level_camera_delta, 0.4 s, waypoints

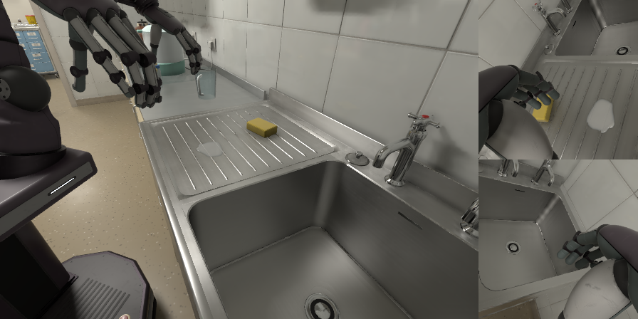R -184 108 343, 0 100 0, 95 0 -32, 114, tips 15 -24 137, 21 109 141, 4 109 141, -13 110 136, -28 111 118. L -192 157 706, 0 100 0, -97 0 24, 114, tips 15 24 137, 21 -109 141, 4 -109 140, -13 -110 136, -28 -111 118. Camera 1293, 0 56 83, 100 -1 0

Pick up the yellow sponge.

R501501500 L654567543500440500500
